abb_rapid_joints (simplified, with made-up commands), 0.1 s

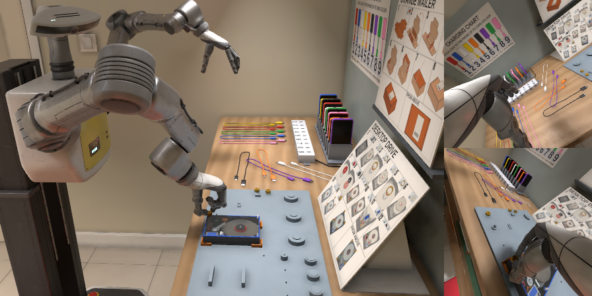R joints 109 61 -119 133 -142 38 -89, 469 -127 51, 3 2 -100, 83 55 4, 1, tips 17 37 123, 19 62 124, 7 47 79, -11 43 71. L joints 61 119 -36 137 100 -65 47, 451 419 335, 0 0 -100, -100 0 0, 104, tips 9 10 133, 25 -112 135, 6 -113 135, -11 -113 131. Torso joints 643. Base. Camera 605 -1133 662, -9 92 -38, 100 9 -2
T_ROB_R: MoveAbsJ [109.4,61.1,-119.4,133.4,-142.3,37.9,-88.8], v10, fine, tool0;
T_ROB_R: g_MoveTo 1.4;
T_ROB_R: Set_thumb [17.3,36.6,123.1];
T_ROB_R: Set_index [19.4,61.6,123.7];
T_ROB_R: Set_middle [7.2,46.7,79.5];
T_ROB_R: Set_ring [-11.1,43.2,71.1];
T_ROB_L: MoveAbsJ [61.1,119.4,-36.0,136.8,99.8,-64.9,47.3], v10, fine, tool0;
T_ROB_L: g_MoveTo 103.7;
T_ROB_L: Set_thumb [8.8,9.9,133.1];
T_ROB_L: Set_index [24.9,-112.5,134.8];
T_ROB_L: Set_middle [6.5,-112.6,135.3];
T_ROB_L: Set_ring [-11.4,-113.3,131.3];
Set_torso [642.9];
Set_base [0.0,0.0,0.0];

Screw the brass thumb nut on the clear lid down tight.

T_ROB_R: MoveAbsJ [107.1,60.5,-115.8,134.5,-141.0,45.3,-84.5], v150, fine, tool0;
T_ROB_R: g_MoveTo 0.0;
T_ROB_R: Set_thumb [18.2,45.4,120.2];
T_ROB_R: Set_index [19.8,58.1,121.4];
T_ROB_R: Set_middle [7.2,46.7,76.6];
T_ROB_R: Set_ring [-11.1,43.2,68.4];
T_ROB_L: MoveAbsJ [61.1,119.2,-35.9,136.7,99.9,-65.0,47.2], v10, fine, tool0;
Set_base [0.0,0.1,0.0];
